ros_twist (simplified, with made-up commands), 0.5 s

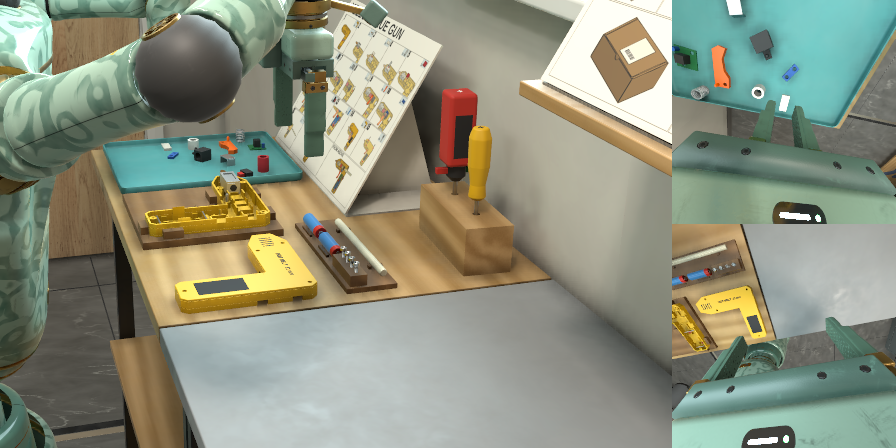R 440 -262 261, 0 1 -100, 0 -100 -1, 110. L 426 506 71, 0 0 -100, -100 0 0, 25. Base. Camera 95 -1418 616, 30 88 -36, 95 -32 2

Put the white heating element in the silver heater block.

right_twist: {linear: {x: 0.000, y: 0.000, z: 0.000}, angular: {x: 0.00, y: 0.00, z: 0.00}}
right_gripper: {position: 0.110}
left_twist: {linear: {x: -0.004, y: 0.030, z: -0.059}, angular: {x: 0.00, y: 0.00, z: 0.00}}
left_gripper: {position: 0.025}
cmd_vel: {linear: {x: 0.000, y: 0.000}, angular: {z: 0.000}}
